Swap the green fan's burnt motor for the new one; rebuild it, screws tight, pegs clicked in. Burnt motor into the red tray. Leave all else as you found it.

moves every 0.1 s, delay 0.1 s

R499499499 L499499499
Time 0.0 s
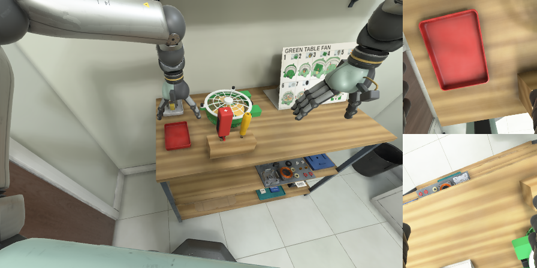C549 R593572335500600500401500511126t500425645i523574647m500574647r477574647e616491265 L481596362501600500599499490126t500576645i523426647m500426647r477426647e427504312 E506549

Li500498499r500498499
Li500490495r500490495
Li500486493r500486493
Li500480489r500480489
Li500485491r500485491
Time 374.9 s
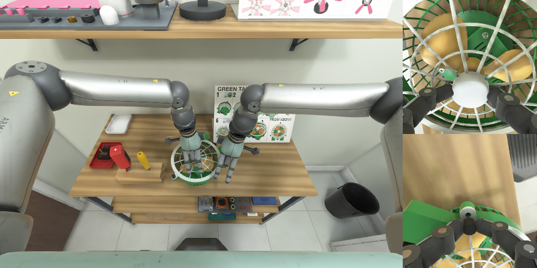C550 R527637330486599495475491403009t500486645i523586642m500512646r477580644e602544309 L496638337515599496499504600033t500527645i523422645m500476646r477422645e420541316 E500550

R500505499
R500503499
hold
hold
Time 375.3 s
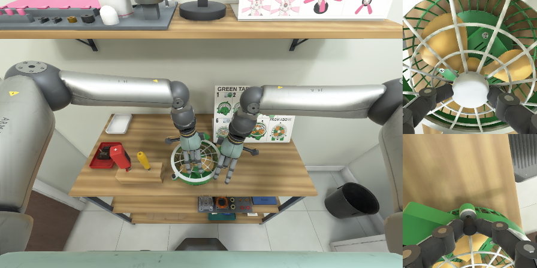C550 R527639330486599495475491403009t500486645i523586642m500512646r477580644e602545309 L496638337515599496499504600033t500527645i523422645m500476646r477422645e420541316 E500550

R500502499t500520490m500472485r500498500 L500503499t500479493m500530488
Rm500471485 L500506499t500478492m500531487
R500503499t500520490m500471484r500498500 L500509499
R500504499 L500511499m500532487
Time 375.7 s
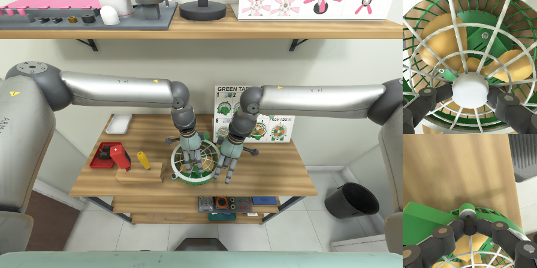C550 R527639330486599495475492403008t500486644i523586642m500512646r477578645e602545309 L496638338516599496500504600033t500526644i523422645m500475646r477422645e420541316 E500550

R501506499 L500510499500499500500
R501506499
L500510498
R500504499
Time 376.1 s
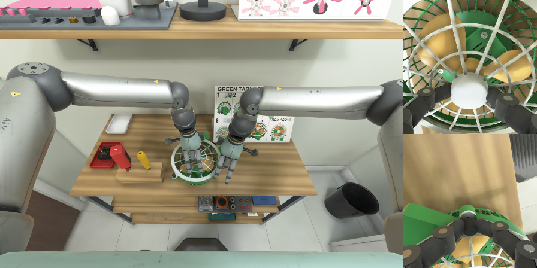C550 R527640330486599495475492403008t500486644i523586642m500512646r477577645e602546310 L496638338516599496500504600033t500525644i523422645m500475646r477422645e420541317 E500550

hold
hold
R501505498
R502506498
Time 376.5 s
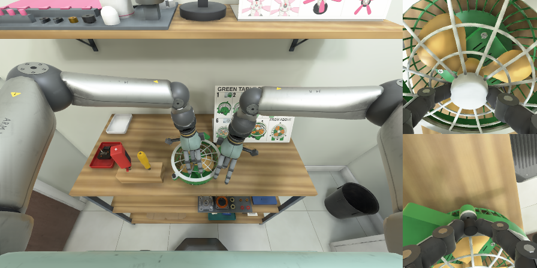C550 R527640330486599495475492403008t500486644i523586642m500512646r477577645e602546310 L496638338516599497500504600033t500525644i523422645m500475646r477422645e420541317 E500550

hold
hold
R501503499
R500500499
hold
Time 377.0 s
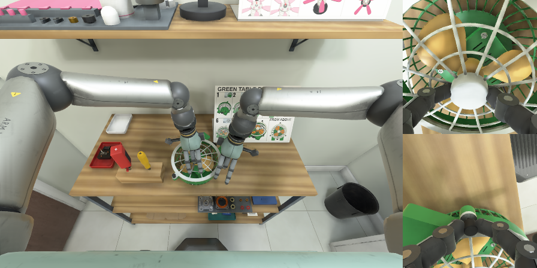C550 R527640330486599495475492403008t500487644i523586642m500512646r477577645e602546310 L496638338516599497500503600033t500525644i523422645m500475646r477422645e420541317 E500550

hold
Rt500515494i500502499m500477489
Rt500505498i500501500m500492497
Rt500499500m500500501
Rm500501500
hold
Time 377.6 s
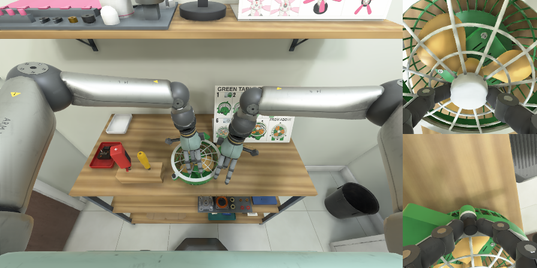C550 R527640330486599495475491403012t500484644i523586642m500514647r477577645e602546309 L496638338516599497500504600033t500525644i523422645m500475646r477422645e420541316 E500550

Rt500500499m500500499
Rt500497500i500503498m500503500r500503499
Rt500496500m500504500
hold
Ri500503498r500503499
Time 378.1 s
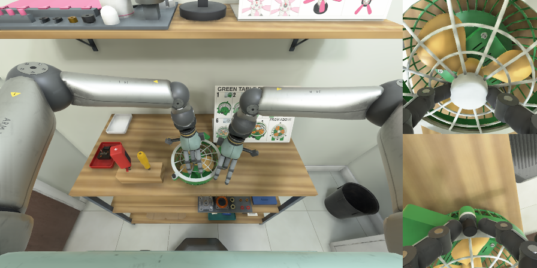C550 R527640330486599495475491403018t500482644i523586642m500517647r477579644e602546309 L496638338516599497500504600033t500525644i523422645m500475646r477422645e420541316 E500550

Ri500506496r500512493
Ri500512492r500516490
Ri500509493r500516490
Rr500512492
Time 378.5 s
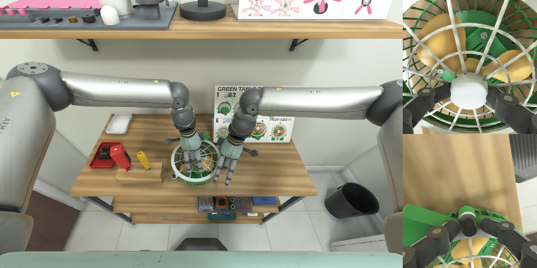C550 R527640330486599495475491403020t500480644i523594636m500518647r477595635e602546309 L496638338516599497499504600033t500525644i523422645m500475646r477422645e420541316 E500550

Ri500508493r500507495
Rt500499501r500503497
hold
Ri500503498r500502498
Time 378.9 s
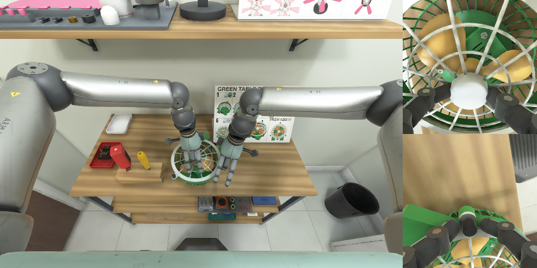C550 R527640330486599495475491403021t500480645i523600631m500518647r477600631e602546309 L496638338516599497499504600033t500525644i523422645m500475646r477422645e420541316 E500550

Rr500504496
Rr500504496
hold
hold
R500496500
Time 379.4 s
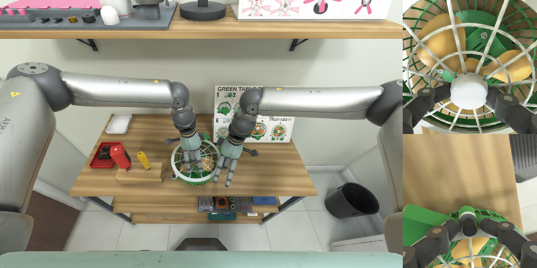C550 R527640330486599495475491403021t500479645i523603629m500518647r477599632e602546309 L496638338516599497499504600033t500525644i523422645m500475646r477422645e420541316 E500550

R500493500500500498500
R500491499502500495500e489486505
R499491498503499493500e484481507
R498492498503499492500e480482508
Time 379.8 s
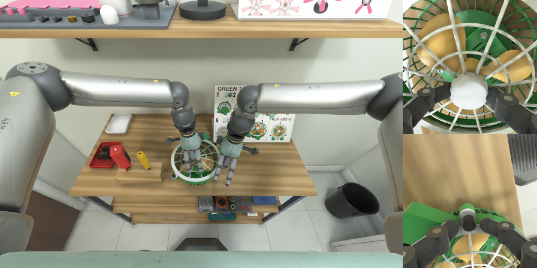C550 R527637330491600497475494403021t500479645i523603629m500518647r477599632e600542310 L496638338516599497500504600033t500525644i523422645m500475646r477422645e420541316 E500550

R498494498503500492500e479483508
R500497499502500495500e486491505
hold
hold
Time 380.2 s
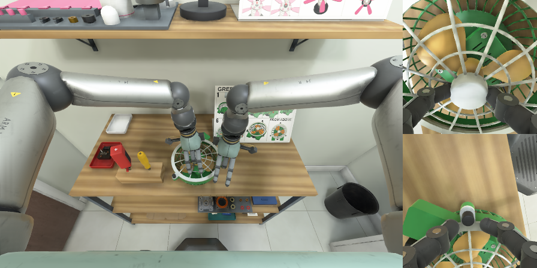C550 R527635329500600500476500403021t500479645i523603629m500518647r477599632e593536313 L496639338516599497499504600033t500525644i523422645m500475646r477422645e420541316 E500550

R500500500500500500500
Rt500503500m500498500r500504497
Rt500506500m500495500
hold
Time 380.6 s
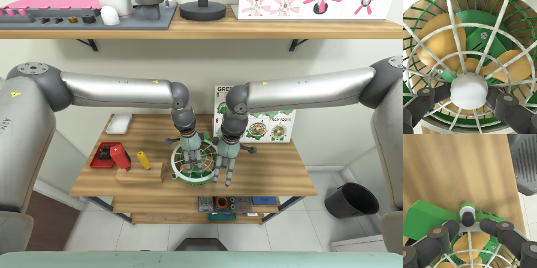C550 R527635329500600500476500403018t500481645i523603629m500517647r477601630e593536313 L496639338516599497499504600033t500525644i523422645m500475646r477422645e420541316 E500550

Rt500506500m500495500
Rt500506500m500495500
Rt500506500m500495500
Rt500506500m500495500
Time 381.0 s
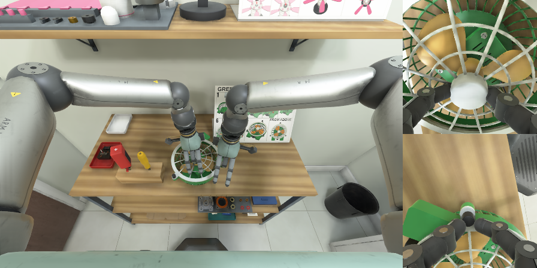C550 R527635329500600500476500403007t500487645i523603629m500512647r477603629e593536313 L496639338516599497499504600033t500525644i523422645m500475646r477422645e420541316 E500550

Rt500506500m500495500
Rm500495500
Rt500508496i500499501m500488495r500498502
Rt500519490i500496503m500472484r500496504
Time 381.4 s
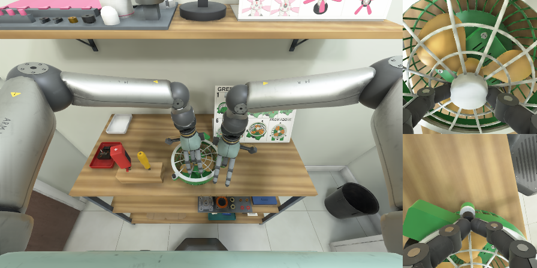C550 R527635329500600500476500403000t500493645i523602629m500507647r477602629e593536313 L496639338516599497499504600033t500525644i523422645m500475646r477422645e420541316 E500550

Rt500515493i500492506m500479489r500494505
Rt500507497i500494505m500490495r500493506
Rt500502499i500494505m500496498r500494505
R501501500i500493505m500496498r500494505 L499510498
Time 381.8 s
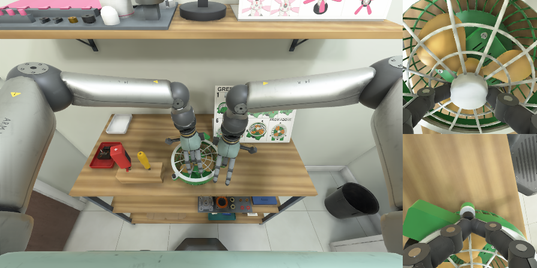C550 R527635329500600500476500403000t500494645i523595635m500507647r477596635e593536313 L496639338516599497499504600033t500525644i523422645m500475646r477422645e420541316 E500550

R501503501t500502498i500496503m500496498r500498501e496497501
R501506501r500501499e495494501 L499511498
R501508500t500502499r500502499e495496501
Rt500512493i500501499m500480488r500499500 L499511498
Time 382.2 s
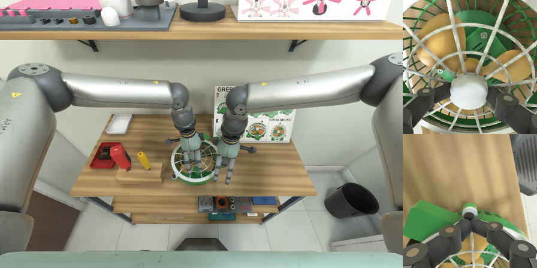C550 R527636331500600501475501403000t500493644i523592638m500507646r477594636e592534313 L496639339516599497499503600033t500525644i523422645m500474646r477422645e420542317 E500550

Rt500518490m500472483r500499501
Rt500519490i500499500m500471482r500500499
Rt500519490i500497502m500471482r500503498
Rt500520490i500496503m500470481r500502498
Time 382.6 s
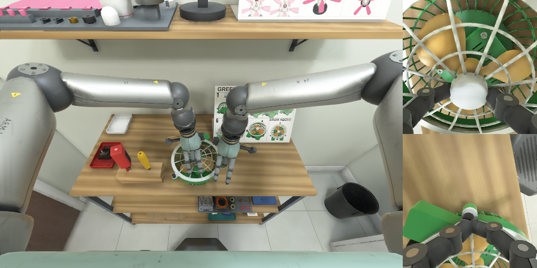C550 R527636330500600501475501403000t500494643i523591638m500506646r477591638e592534314 L496639339516599497499503600033t500525644i523422645m500474646r477422645e420542317 E500550

R500505498501500499500t500520489i500495503m500468480
R500504497502500499500t500521489i500497501m500467479r500501499
R499504496503500499500t500522488i500499501m500466478r500496503
Ri500498501m500465477r500494504
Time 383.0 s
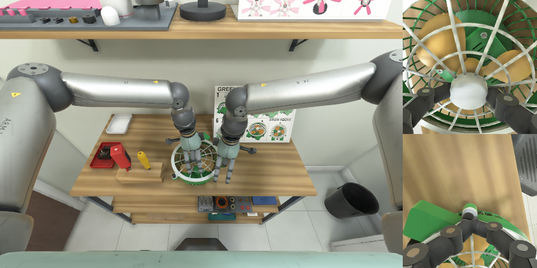C550 R527636330501600504475504403000t500495643i523587641m500506646r477592637e591534314 L496639339516599497499503600033t500525643i523422645m500474646r477422645e420542317 E500550

R500505497501500500500t500523487i500497502m500464476r500496503
Rt500523486i500499501m500463474
Rt500524486i500498501m500462473r500499500
Rt500525485i500499500m500461472r500501499
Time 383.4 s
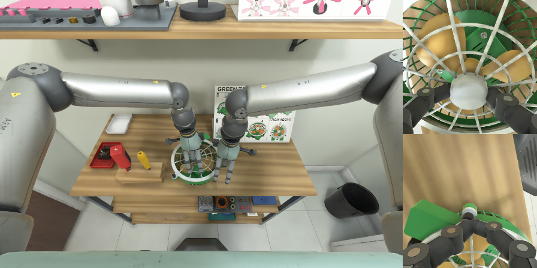C550 R527636330501600506475506403000t500496643i523585642m500506646r477588641e591534314 L496639339516599497499503600033t500525643i523422645m500474646r477422645e420542317 E500550

Ri500500499m500460471r500499500
R500506498t500526484i500499500m500459470r500497502
R500507497t500526483i500497502m500458468r500495503
R499508497t500527483i500496502m500458467
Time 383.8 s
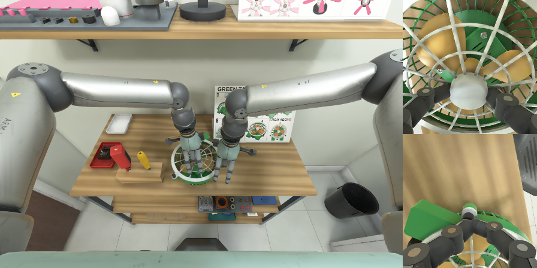C550 R527636330501600506475506403000t500496643i523583643m500507646r477586642e591534314 L496639339516599497499503600033t500525643i523422645m500474646r477422645e420542317 E500550

R500509497t500527482i500496502m500457466
R500509498t500527482m500456465r500498501
R500509498i500498501r500498501
Rr500498501
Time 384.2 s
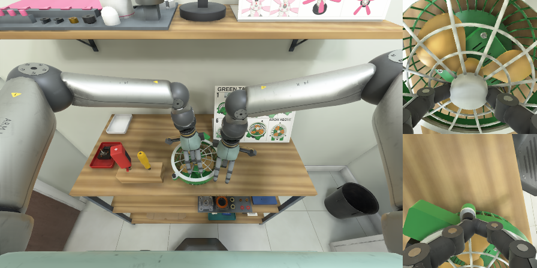C550 R527637330501600506475506403000t500497642i523579645m500507646r477583643e591534314 L496639339516599497499503600033t500525643i523422645m500474646r477422645e420542317 E500550

Rr500498501
hold
Ri500499500 L499512498
R501509500r500499500
R501510501
R501512501r500498500
